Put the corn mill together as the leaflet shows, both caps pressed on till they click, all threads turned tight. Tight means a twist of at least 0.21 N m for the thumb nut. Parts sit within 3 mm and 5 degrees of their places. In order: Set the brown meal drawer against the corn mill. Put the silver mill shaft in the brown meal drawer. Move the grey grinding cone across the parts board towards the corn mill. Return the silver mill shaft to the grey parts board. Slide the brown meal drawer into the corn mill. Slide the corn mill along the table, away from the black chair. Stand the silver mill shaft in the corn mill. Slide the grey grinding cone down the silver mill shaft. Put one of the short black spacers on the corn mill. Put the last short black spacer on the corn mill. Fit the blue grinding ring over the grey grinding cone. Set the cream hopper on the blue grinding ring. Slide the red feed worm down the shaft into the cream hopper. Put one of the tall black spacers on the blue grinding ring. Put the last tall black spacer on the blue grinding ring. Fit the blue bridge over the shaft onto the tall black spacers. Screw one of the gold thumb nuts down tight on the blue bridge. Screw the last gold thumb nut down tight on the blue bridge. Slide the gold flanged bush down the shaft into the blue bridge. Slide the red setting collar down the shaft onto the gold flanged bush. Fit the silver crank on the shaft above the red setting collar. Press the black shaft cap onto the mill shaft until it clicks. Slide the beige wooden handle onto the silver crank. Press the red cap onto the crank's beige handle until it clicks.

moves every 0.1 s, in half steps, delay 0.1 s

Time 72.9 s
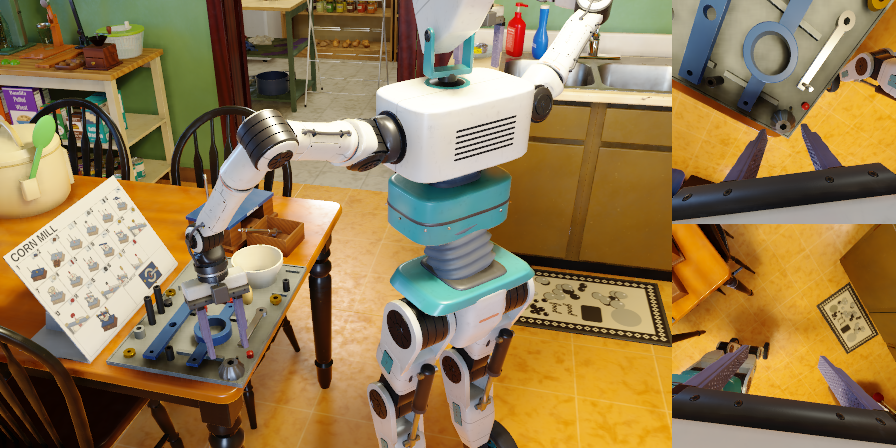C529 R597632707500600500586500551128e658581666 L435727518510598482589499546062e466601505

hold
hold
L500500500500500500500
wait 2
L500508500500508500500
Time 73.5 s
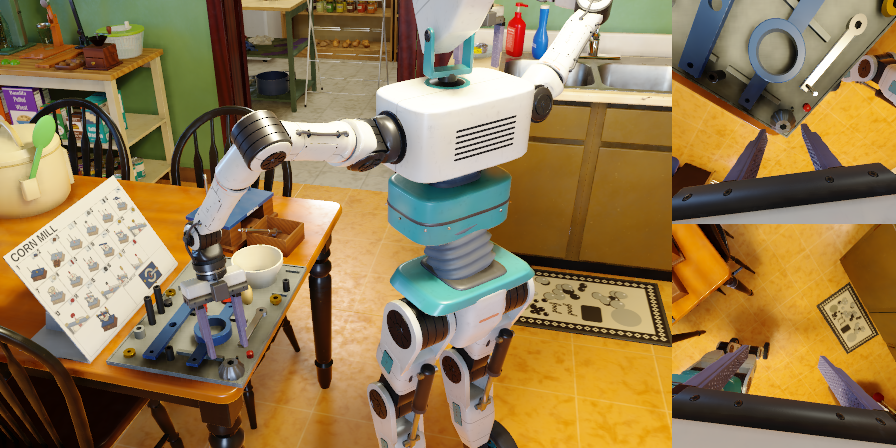C529 R597632707500600500586500551128e658581666 L435727518512597479586500551062e464602506

L500516500500516500500
L500522500500520500500
L500528500500522500500
L501536498500516500500
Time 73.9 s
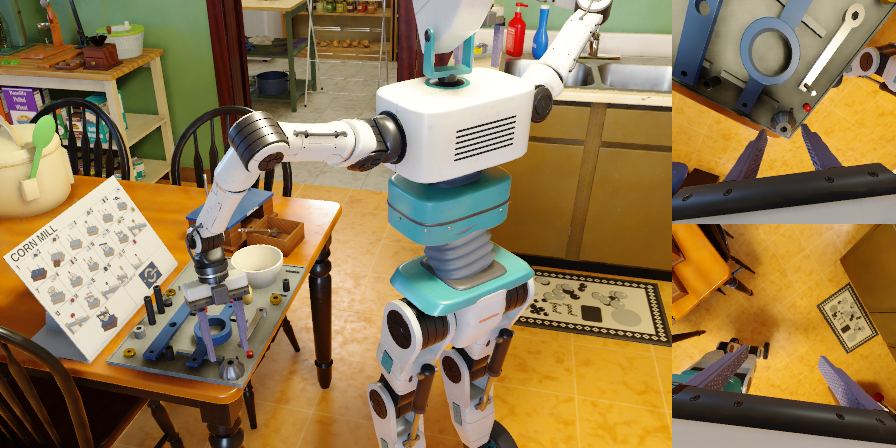C529 R597632707500600500586500551128e658581666 L435730518510597478591500542062e462603507

L500542500500508500500
L500538500
L498528499
L501514498
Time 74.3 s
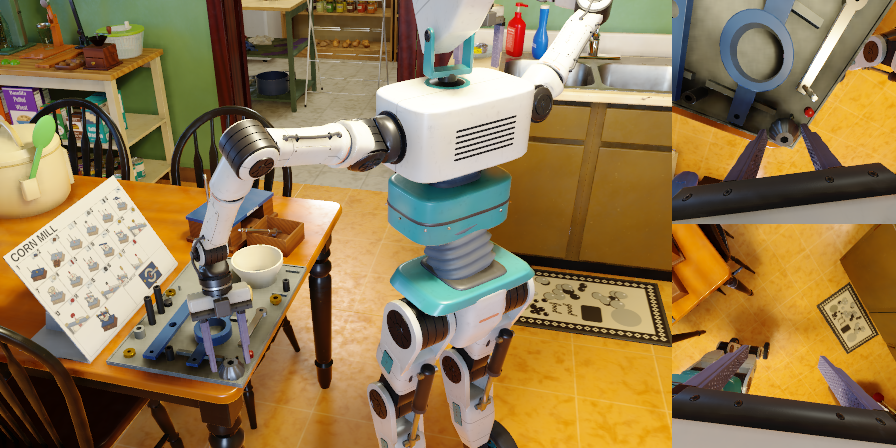C529 R597632707500600500586500551128e658581666 L435738518509597477594500535062e458608509

L500504500
hold
L500500500500500500460
L500500500500500500460
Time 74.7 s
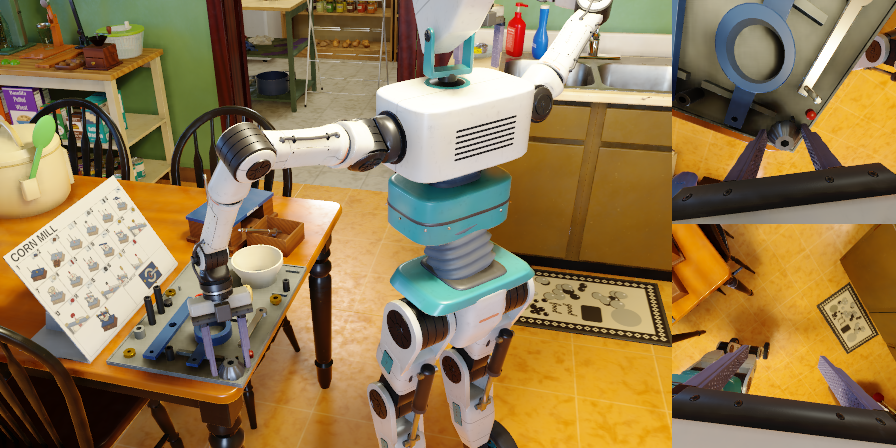C529 R597632707500600500586500551128e658581666 L435740518509597477594500535062e456609510

L500500500500500500460
L500500500500500500460
L500500500500500500490
L500500500500500500490
L500500500500500500490
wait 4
L499476502
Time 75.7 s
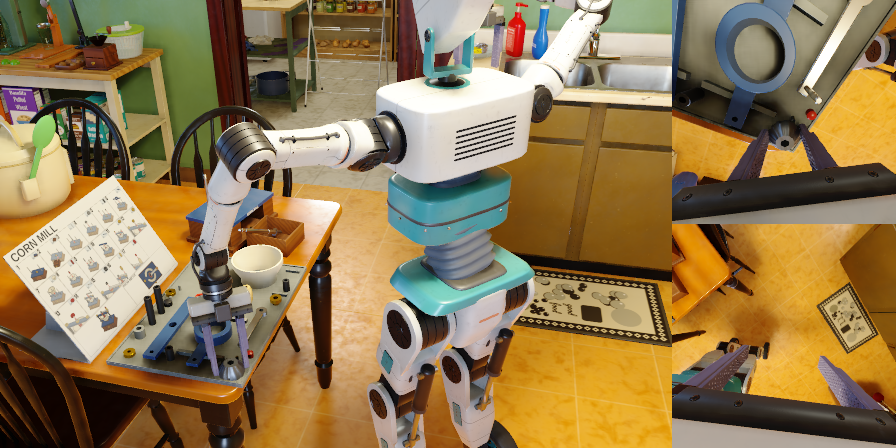C529 R597632707500600500586500551128e658581666 L435740518509597477594500535056e456609510

L501450507
L500420526499504502500
L502402551499510502500
L503406573499512502500
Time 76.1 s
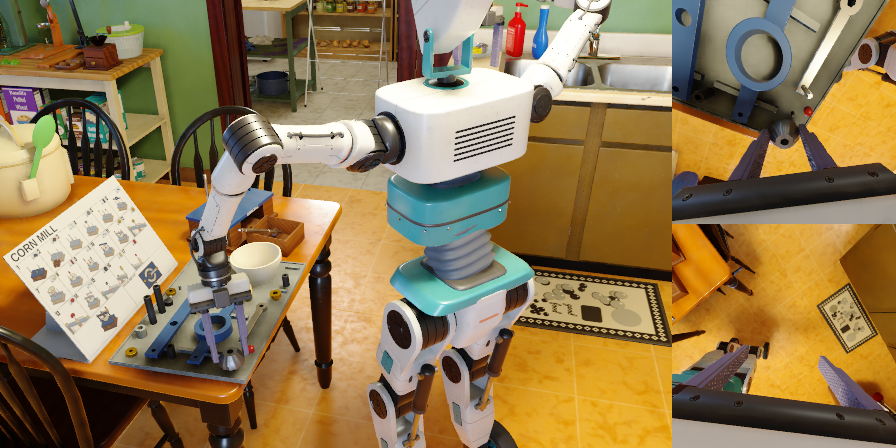C529 R597632707500600500586500551128e658581666 L435729521508597478594500533055e461604508

L507426579498512499500
L505442587500516500500
L507454595501520498500e482518507
L506460601501520498500
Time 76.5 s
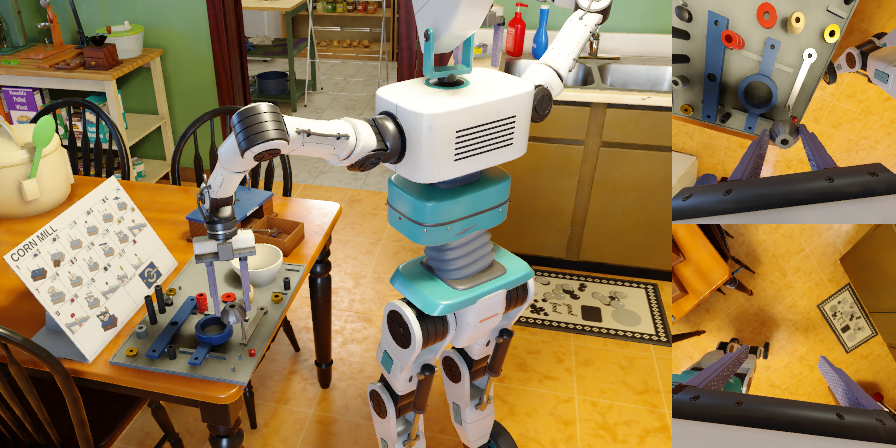C529 R597632707500600500586500551128e658581666 L436714539505597476597501522055e464599508

L505460603500520500500
L505460603500520500500
L507460604501518498500
L507462604503518499500
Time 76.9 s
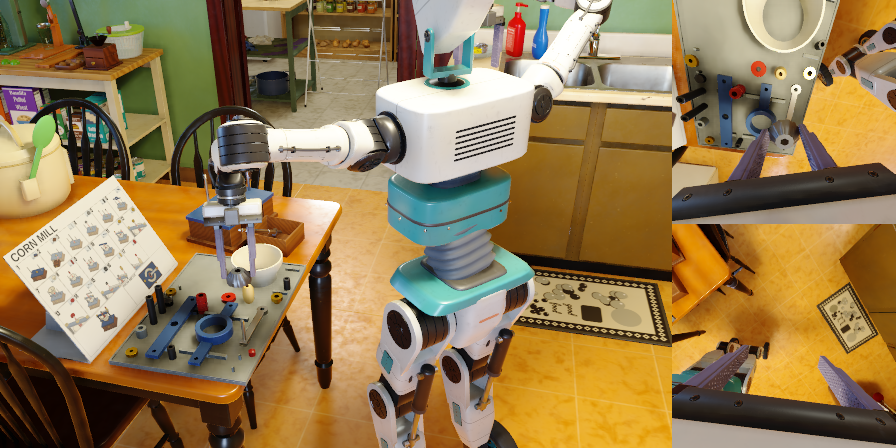C529 R597632707500600500586500551128e658581666 L437705562502597475600500507055e455606512

L507462604502518501500
L507460604500518500500
L505460603500520500500
L505460603500520500500
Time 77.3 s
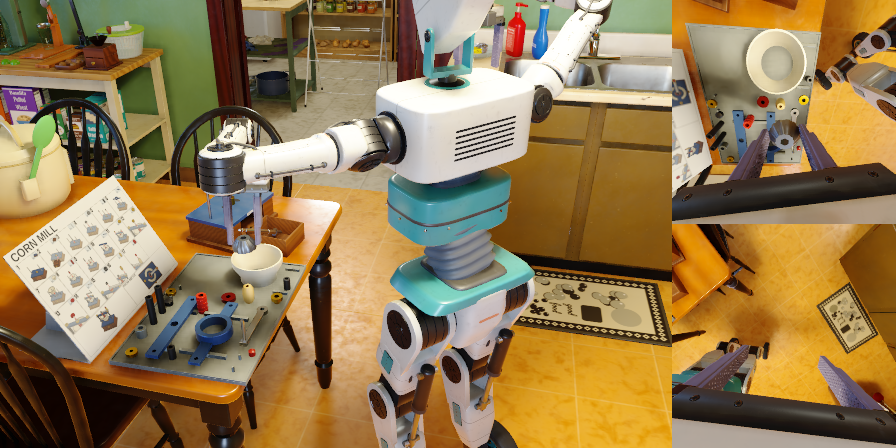C529 R597632707500600500586500551128e658581666 L438697584499597476600500493055e442623524

L507462599500518500500e462578608
L507468584500514500500e474532595
L505472568500512500500e481494573
L505476559502512501500e487482560
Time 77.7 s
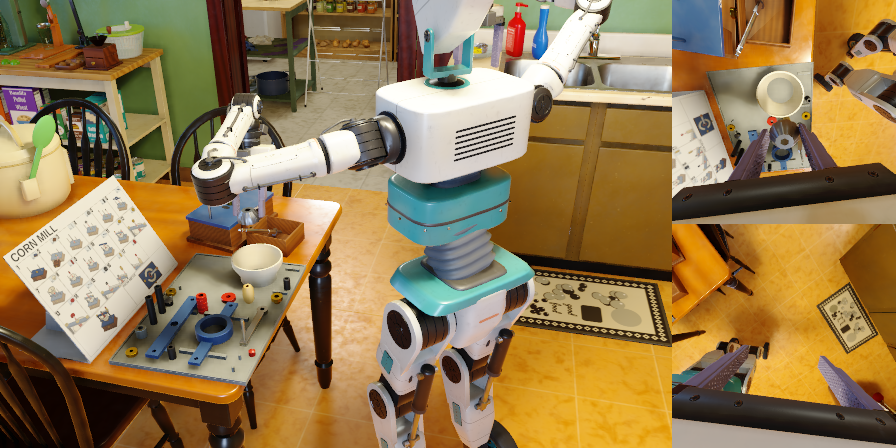C529 R597632707500600500586500551128e658581666 L439689604496597476598499481055e433639545

L505472568502514501500e488474567
L506466586500516500500e491466590
L506460601500518500500e496462599
L507458604502518501500e504462602
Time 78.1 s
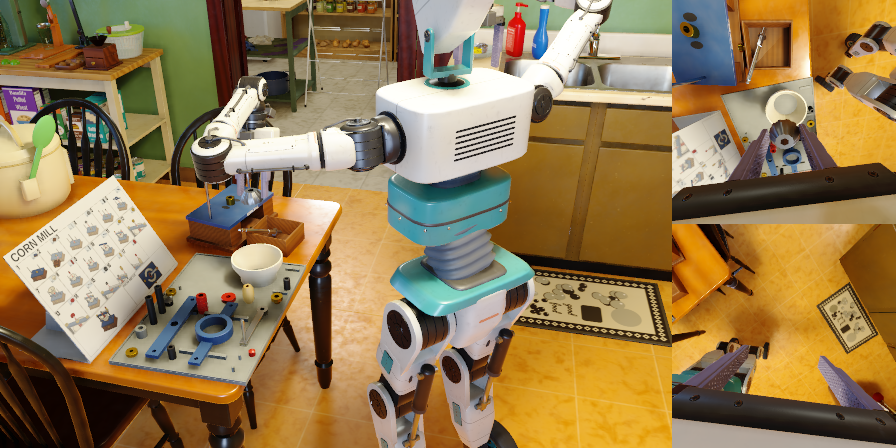C529 R597632707500600500586500551128e658581666 L440683621494597476595499470055e431633562

Re498500499 L507458604502520501500e512460597
L507460604502520501500e521450592
L507460604502520501500e530438587
L509458604502518501500e540432587
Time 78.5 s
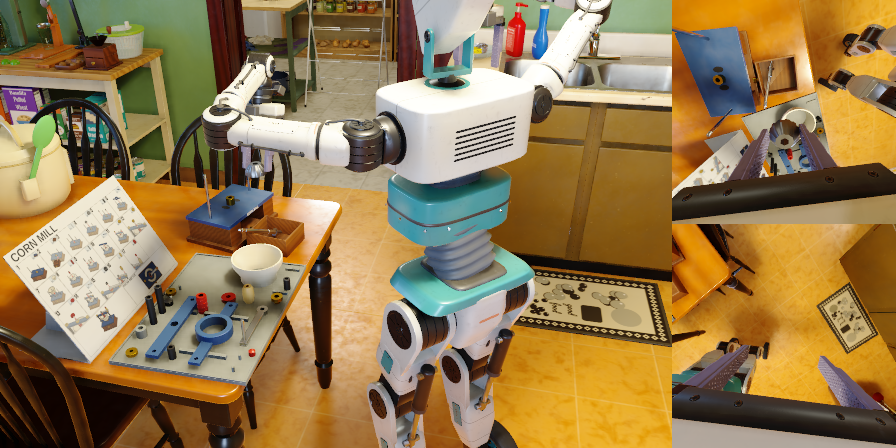C529 R597632707500600500586500551128e657581666 L441675643490597477590499457055e433624584

L507458604502518501500e550432585
L507460599502518501500e558438582
L504466585504516502500e553458569
L503476563504512502500e540482553
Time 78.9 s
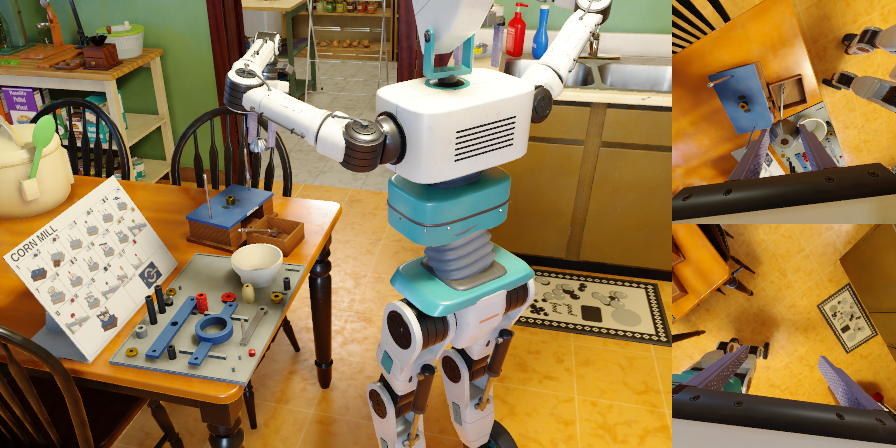C529 R597632707500600500586500551128e657581666 L443666665487597478584499446055e444610603

L502486536502508501500e526494531
L502496516
hold
hold
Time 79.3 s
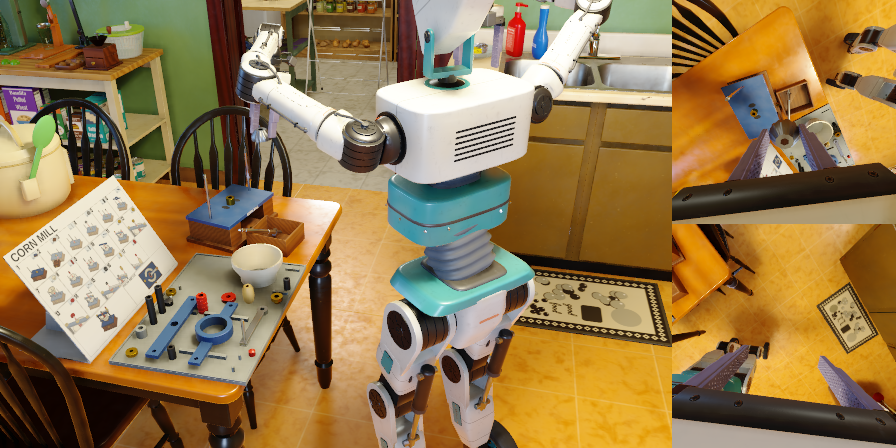C529 R597632707500600500586500551128e657581666 L443664672486597480581500442055e450607611

L501498498
L495506491500496500500
L484522478500490500500
L471542461500482500500
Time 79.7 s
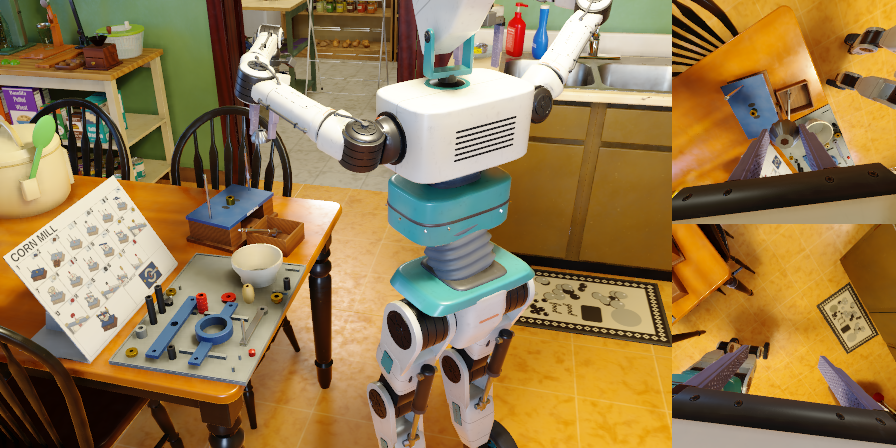C529 R597632707500600500586500551128e657581666 L443664671486597480582500442055e449608610

L462560446498474499500
L457570440498470499500
L454572436498470499500e463528440
L454572436500470500500
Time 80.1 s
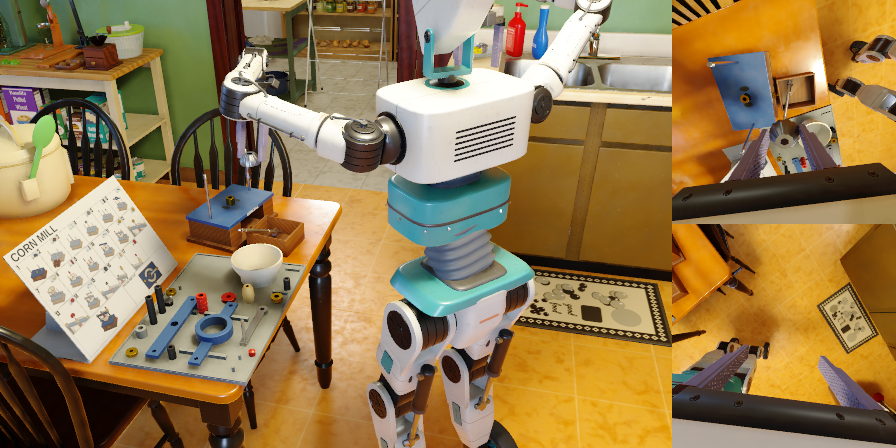C529 R597632707500600500586500551128e658581666 L435677660490597478591500458055e441614600

L454572436500470500500
L454572436500470500500
L454572436500468500500
L454572436498468499500
